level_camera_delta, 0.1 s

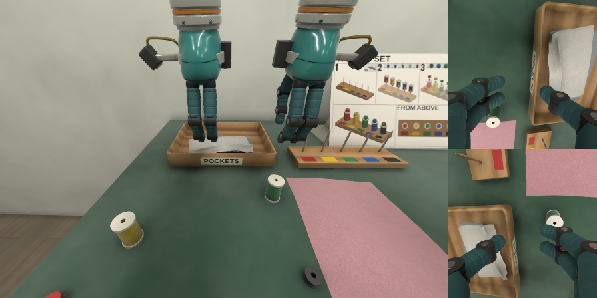R 115 113 265, -1 98 19, -3 19 -98, 42, tips 0 -30 146, 12 29 147, -12 29 147. L -29 114 269, 2 98 18, 3 -18 98, 42, tips 0 30 145, 12 -29 147, -12 -29 147. Base. Head 3 32. Camera 260, 0 53 85, 100 0 0

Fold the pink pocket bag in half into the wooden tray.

R539505477498501500499t500500500i500500500m500499500 L538505479498502500501t500500500i500500500m500500500 B500500500
